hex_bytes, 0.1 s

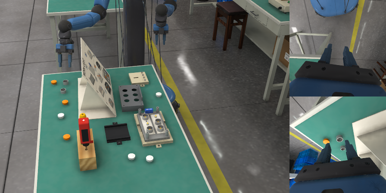R -458 995 1810, -2 91 -42, 100 0 -5, 46. L 113 995 2132, 0 100 0, 100 0 6, 38. Base. Camera 1089, 1 56 83, 100 -1 0

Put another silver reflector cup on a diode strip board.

76681F89B8147EB81182B800800800800800800988800800800
